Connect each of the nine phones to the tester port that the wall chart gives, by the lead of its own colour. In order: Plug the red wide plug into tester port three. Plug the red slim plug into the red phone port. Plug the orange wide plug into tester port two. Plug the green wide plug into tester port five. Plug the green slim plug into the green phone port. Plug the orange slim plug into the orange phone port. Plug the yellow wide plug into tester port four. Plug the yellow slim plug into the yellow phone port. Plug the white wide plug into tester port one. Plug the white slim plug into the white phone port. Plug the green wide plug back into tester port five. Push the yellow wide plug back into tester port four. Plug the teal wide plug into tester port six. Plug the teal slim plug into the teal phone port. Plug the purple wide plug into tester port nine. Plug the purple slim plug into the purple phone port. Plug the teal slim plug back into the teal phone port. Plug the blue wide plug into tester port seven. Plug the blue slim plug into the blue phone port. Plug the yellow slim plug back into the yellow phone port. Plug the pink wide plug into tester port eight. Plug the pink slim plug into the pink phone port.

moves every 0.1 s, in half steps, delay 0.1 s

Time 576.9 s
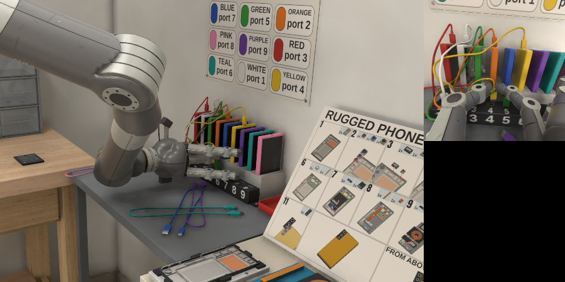C516 R504598556580505560560498420007t500483676i530625657m500514678r470623659e471530443

hold
hold
hold
R501502498
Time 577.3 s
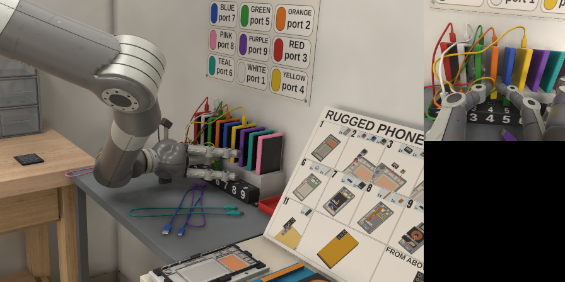C516 R504598556580505560560498420007t500483676i530625657m500514678r470623659e471530443

R501500498
R503500500500494500500m500501501
R506500502500490500500
R507500501500488503500
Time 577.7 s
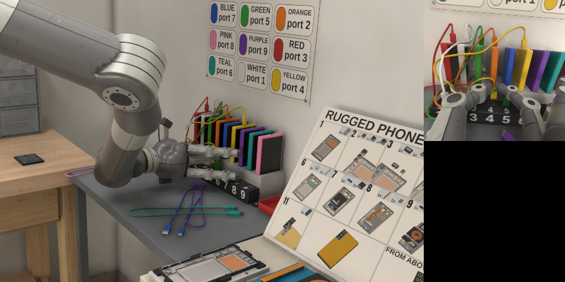C516 R504598556579505561562498421007t500483676i530625657m500514678r470623659e471529443

R506500502500488503500
R506500502500492500500
hold
hold
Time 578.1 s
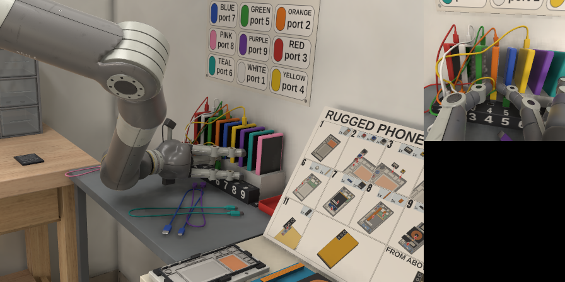C516 R505598556574505567567498426007t500483676i530625657m500514678r470623659e473525443

hold
R505502504t500504500m500496500
R506504505m500495500
R505504504t500501500m500495500
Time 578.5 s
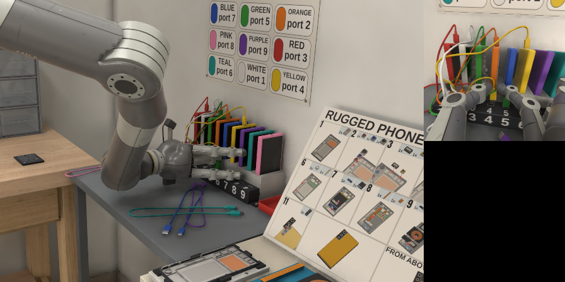C516 R505598556574505567567498426006t500484676i530625657m500513678r470623659e473525443

Rt500499500m500498500
Rt500503499i500499501m500494498r500501499
Rt500507498i500495505m500490496r500498502
Rt500508497i500493506m500489495r500493506
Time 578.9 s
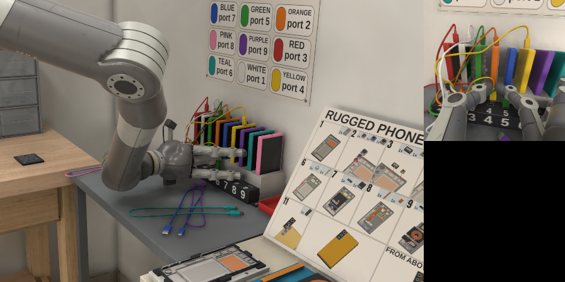C516 R505598556574505567567498426003t500485676i530624657m500511678r470623659e473525443

Ri500492507r500491508
Ri500490507r500490507
Ri500493505r500491507
Ri500494504
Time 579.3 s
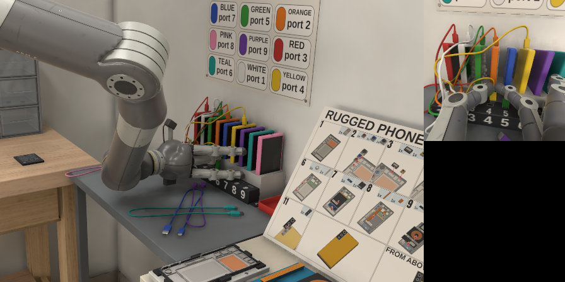C516 R505598556574505567567498426000t500486675i530612667m500510678r470617664e473525443

Ri500492505r500492506
hold
Rr500493505
R502502504t500509496i500495503m500487494
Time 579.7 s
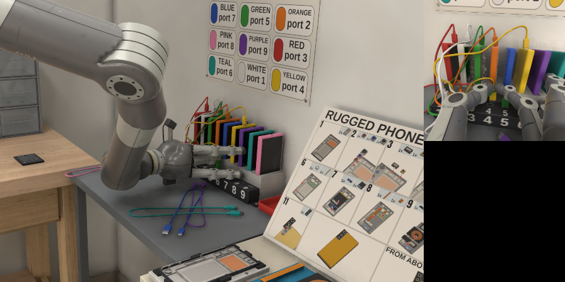C516 R505598556575505566566498425000t500486675i530608670m500509677r470614666e472525443

R500496503500498500500t500510496i500494503m500486494
R497496503498500499500m500486494
R495496503497504497500t500509497i500495503m500488495
R492496506497506497500t500504499i500495502m500494498r500499500
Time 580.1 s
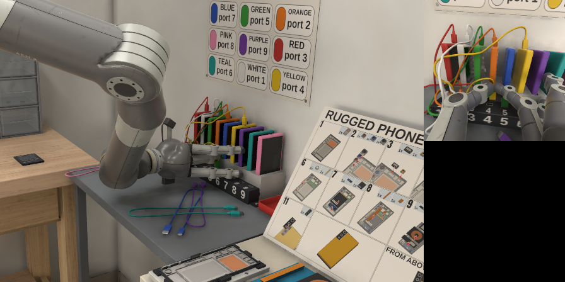C516 R505598555576505565565497424000t500487675i530604672m500508677r470609670e472526442

R490498505495506496500i500499500m500495498r500505497
R493500502497506497500i500504498r500507495
Ri500503498r500507495
Ri500499500r500504497
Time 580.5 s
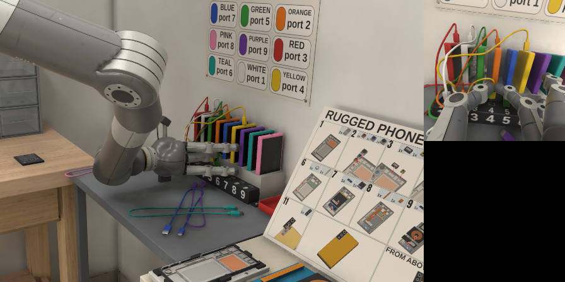C516 R503597556579505561561494421000t500487676i530604672m500509677r470609670e471528444

Ri500497501
Ri500498501r500502498
R499498502497502503500
R497496500495508509500i500499501
R497496500492512512500
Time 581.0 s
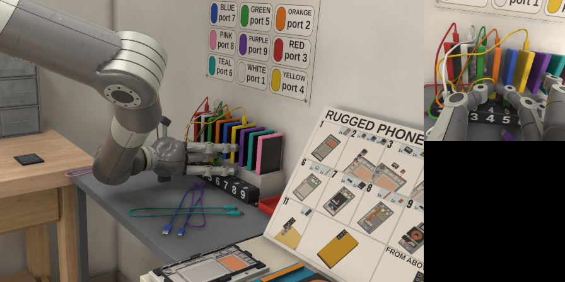C516 R503597556580507560560494421000t500487676i530601673m500509677r470606671e471528444

R497496500491512513500
R497496500490512515500
R497496500490512515500i500499500r500506496
R499496502494508510500m500494498
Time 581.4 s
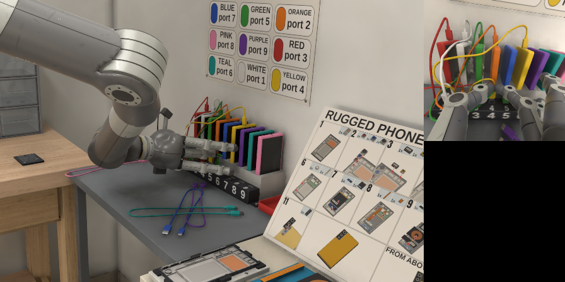C516 R503597556583519552554495416000t500487676i530601673m500509677r470605672e472528444

Ri500501500
Ri500501500
hold
Ri500499500
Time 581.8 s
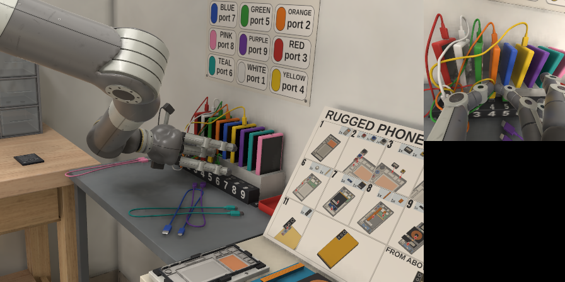C516 R503597556584524548551495414000t500487676i530601673m500508678r470608670e472527444

Re501494508
Re504480517
Re505474522
R500500500500502500500e503472527
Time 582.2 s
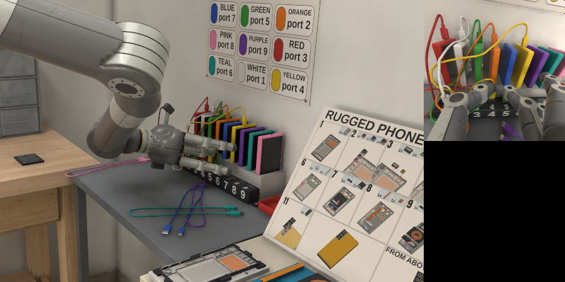C516 R503597556584524548551495414000t500487676i530600673m500508678r470608670e472525446

R500500500500508500500e498492524
R497502500500514500500
R497502500500512500500
R500504500
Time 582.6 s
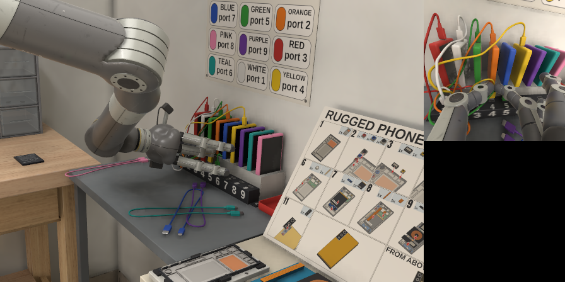C516 R502597556587524543545495411000t500487676i530600673m500508678r470608670e472524450

R501504498
R498504499
R498504499
R500504500
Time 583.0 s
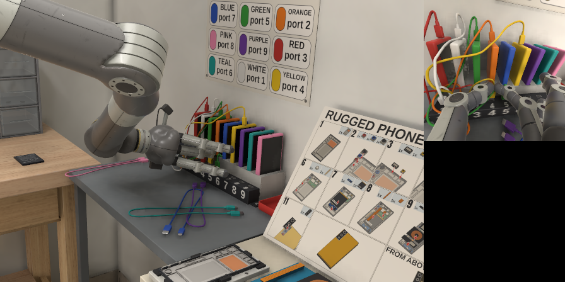C516 R503597556588523542544495410000t500487676i530600673m500508678r470608670e471526451

R500504500
Ri500501499
Ri500503499r500505497
Ri500505498r500506496
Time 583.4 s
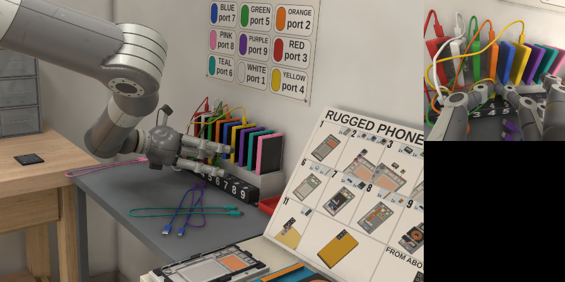C516 R503598556588523542544495410000t500487676i530601673m500508678r470608670e471526451

Ri500506497r500506496
Ri500505497
R497506500r500502498
R496508499
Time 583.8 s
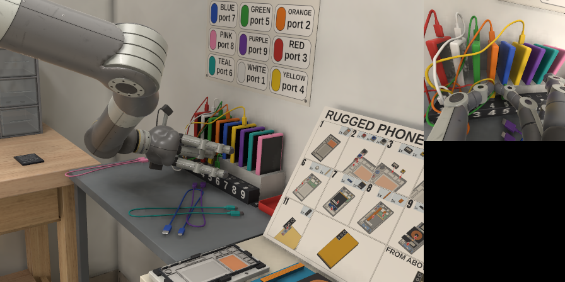C516 R503598556588523542544495410000t500487676i530607670m500508678r470614666e471526451

R496510499i500499500r500499500
R497510500r500496503
R497512500i500498501r500494504
R500514500r500494504
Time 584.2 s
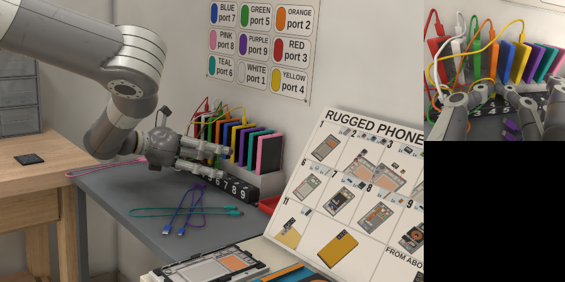C516 R502598556588523542544495410000t500487676i530607670m500509678r470612667e471527451

R500516500i500499501
Ri500499501r500496502
Ri500498501
Rr500497501
hold
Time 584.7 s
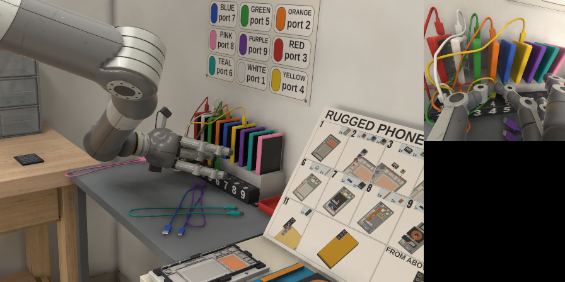C516 R502599556588522542544495410000t500487676i530604671m500509678r470604671e470527451

Rr500499501
R498514499
R497516497
R497518497
R497520497
R498518499
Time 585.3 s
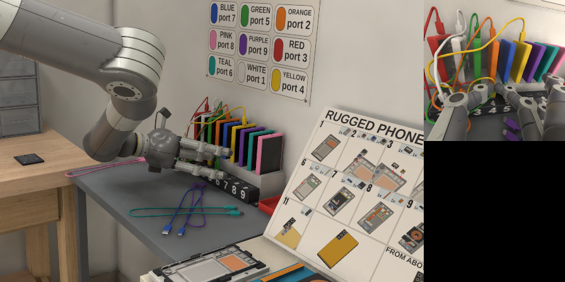C516 R502600556588522542544495410000t500487676i530604671m500509678r470604672e470528451

R498518499
R498520499
hold
R498522499
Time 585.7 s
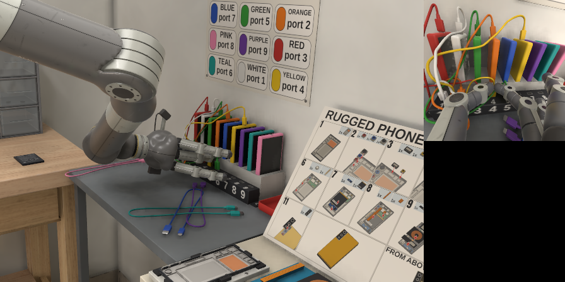C516 R502600556588522542544495410000t500487675i530604671m500509678r470604672e470528452

hold
hold
R500510500i500501500r500501499
R500502500t500501499i500508496m500498498r500508495
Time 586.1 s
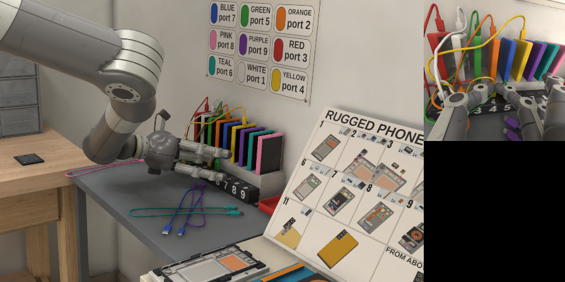C516 R502600556588521542544495410000t500487675i530604671m500509678r470604672e470528452

R500502500t500497500i500516489m500504500r500516489
R500502497t500496500i500516489m500506500r500518487
R494498495t500496501i500513490m500506501r500513490
R489494491t500496501m500505501r500507494
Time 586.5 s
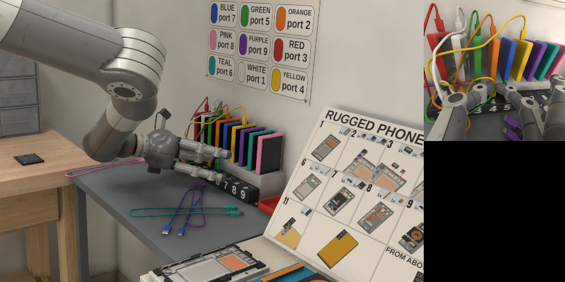C516 R502600556588523542544495410003t500485675i530618663m500512677r470618663e470528451

R486492488
R488490487500500503500t500499500m500501500
R493490486495498509500m500499500
R502488483491498513500t500501500
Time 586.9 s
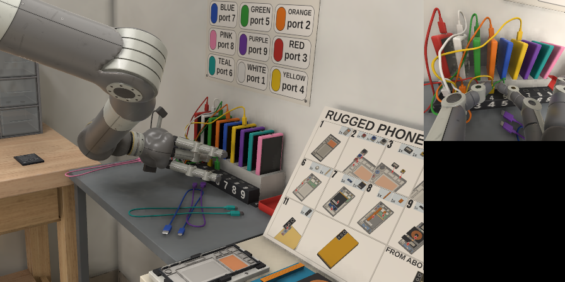C516 R499599553587524542544495410010t500482676i530624658m500516678r470624657e471527448

R505486475489500519500
R505486473488498524500
R504486477490498521500
R503490484491500516500
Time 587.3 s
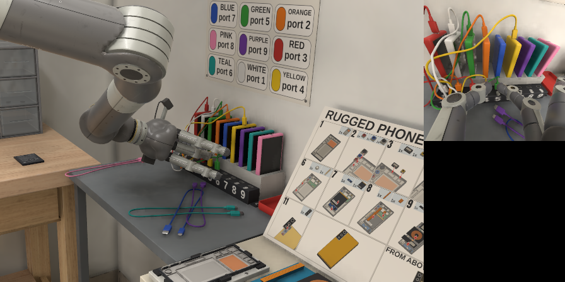C516 R499596548582539541546494412009t500483676i530624658m500515678r470625657e475517443

R502496491
hold
hold
hold
R512508505502502494500
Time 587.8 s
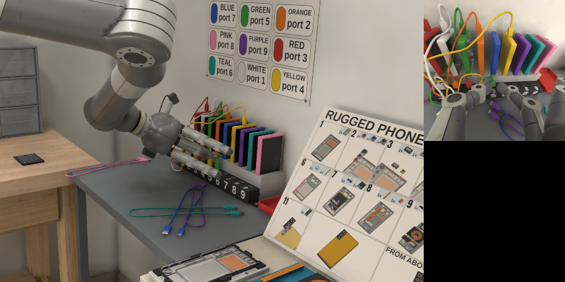C516 R500595546579547539547494412008t500483676i530624658m500515678r470625657e476512440

R521514510505504491500
R519516511504504493500
R516510509502502494500
R515506507
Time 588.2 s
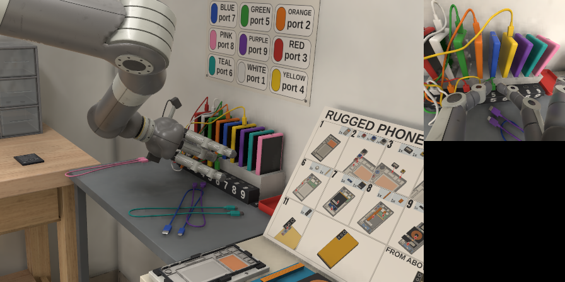C516 R503597548582542538544494411008t500483676i530624658m500515678r470625657e475515443

R511506509
R511506509
R509506508
R507502504
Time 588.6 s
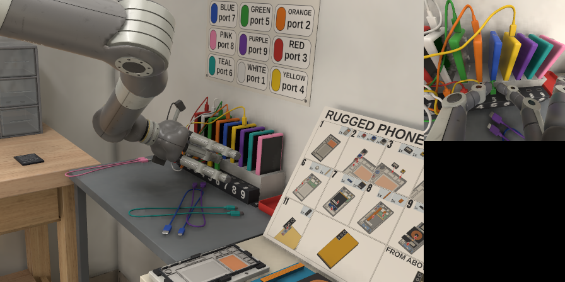C516 R506599549583541538544494410008t500483676i530624658m500515678r470625657e475516445

hold
hold
R502502501t500505500m500495500
hold
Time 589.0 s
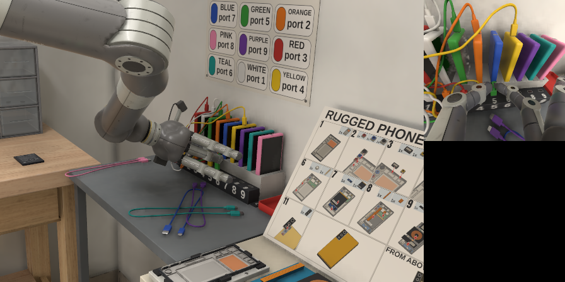C516 R507599550583541539544494411008t500484676i530624658m500515678r470625657e475516445

R503504500t500505500m500495500
R503504500t500505500m500495500
R501506498t500501500m500498499
R503510497t500504498i500499500m500492497r500497503
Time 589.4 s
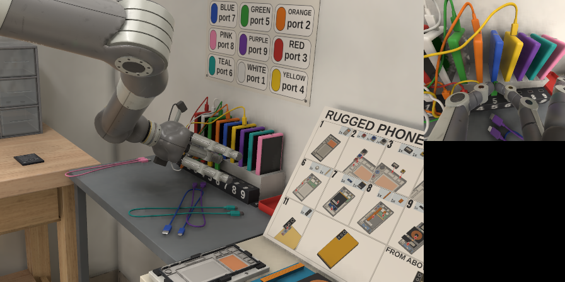C516 R507599550583541539544494411000t500488676i530624658m500511679r470625657e474516445

R504512495t500507497i500495504m500488495r500493506
R502514494i500492507r500493506
R502518494i500493506r500492506
R501518496i500494504r500492506
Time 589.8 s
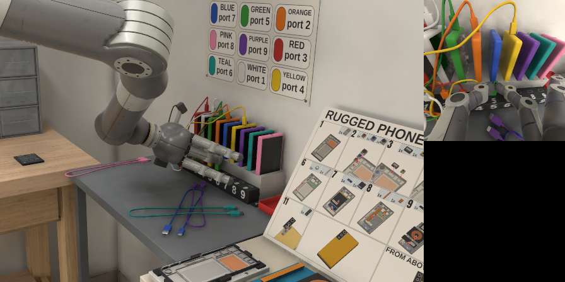C516 R507600550583540539544494411000t500488676i530615665m500510678r470618662e474517445

R501522496i500495504m500489496r500492506
R501524496i500497502r500492505
Rr500492505
Rr500492505
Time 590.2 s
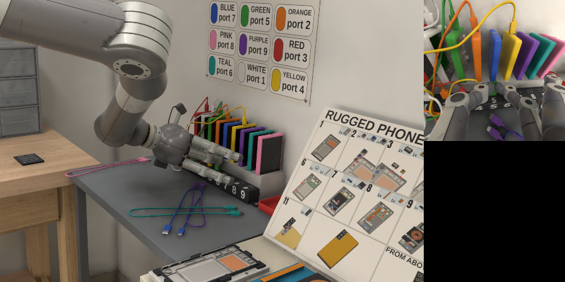C516 R507600549583539539544495411000t500488676i530608670m500510678r470608669e474517445

Ri500499501r500492505
hold
R503522497r500496502
R501512498t500504498i500504497m500493497r500505497
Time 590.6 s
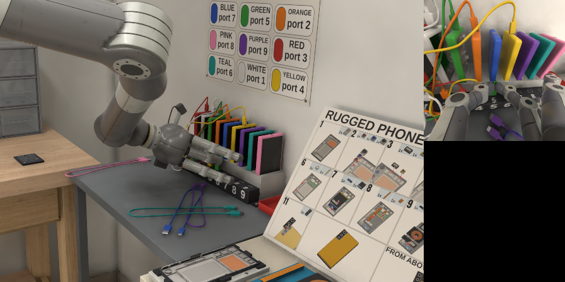C516 R507600549583539539544495411000t500488676i530607671m500510678r470600674e474517445

R500502500t500499499i500513490m500499498r500514491
R500502500t500496500i500512491m500504500r500516490
R497502497t500495500i500511492m500504500r500516489
R489498491m500504500r500513489
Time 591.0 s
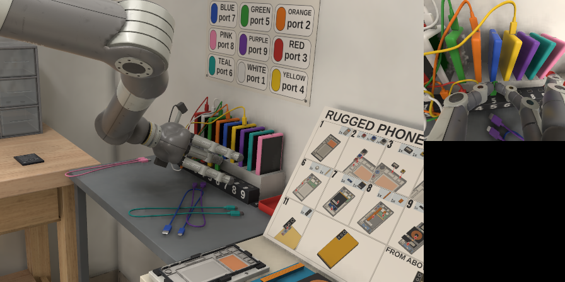C516 R507600549583540538544494410003t500486675i530613666m500512678r470614666e474516445

R482494487t500496500m500502500
R477490496t500498500i500506495r500504496
R474492509t500500501i500506495r500503497
R475496523t500501500r500503497
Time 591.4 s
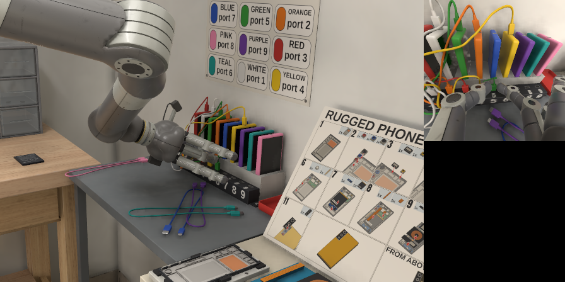C516 R503598548583541538544494411009t500482676i530621660m500515678r470620661e475516444

R477498533
R478498534r500503497
R480500533r500506494
R483500533
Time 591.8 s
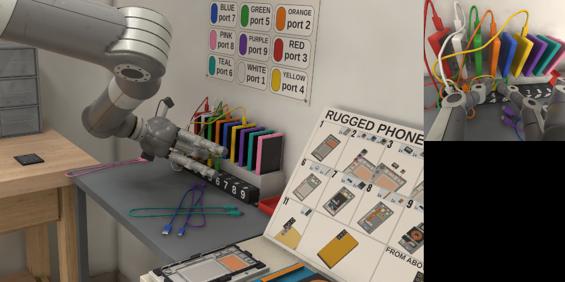C516 R498598555583541538544494410008t500483676i530623658m500515678r470618663e473519449

R485500532
R495502525
R505504515
R512506510
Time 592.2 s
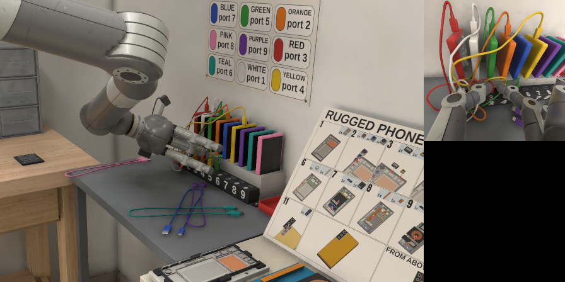C516 R496598561583541538544494410008t500483676i530623658m500515678r470619662e471521455

R512506510
R508502507
Rt500499501
hold
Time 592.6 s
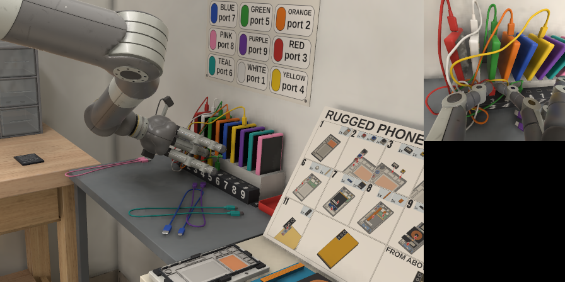C516 R497599563583541538544494411007t500484675i530623658m500515678r470619662e471521457

hold
R502502501t500504500m500495500
R500502503
R499502504t500504500m500495500
R500504503t500504500m500495500
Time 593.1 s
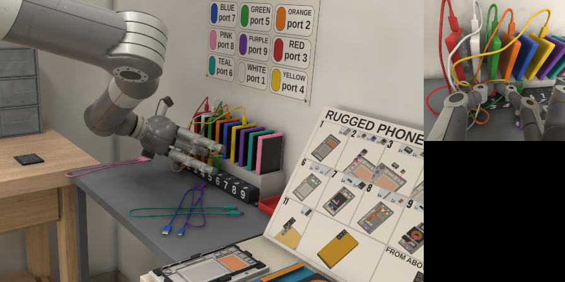C516 R497599563583541539544494411000t500487675i530623658m500511678r470619662e471521457

R500506503t500504501m500495500
R500508500m500494500
R501510498t500504500m500499499
R500514497t500502499m500496498
